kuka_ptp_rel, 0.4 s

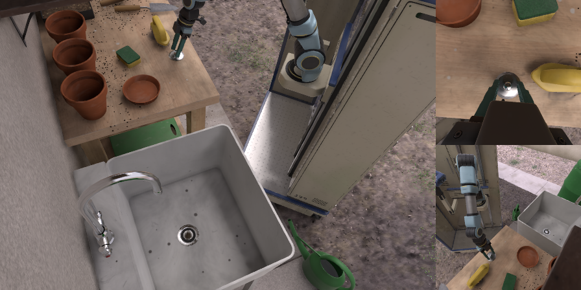R joints 72 25 -13 110 34 34 -66, 281 -670 910, 25 -24 -94, -70 -71 0, 40. Torso joints 594. Camera 1269 -147 1926, -51 -15 -85, -37 93 6

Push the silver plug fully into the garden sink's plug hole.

PTP_REL {A1 0.16, A2 0.24, A3 0.19, A4 0.16, A5 0.28, A6 -0.34, A7 -0.34}
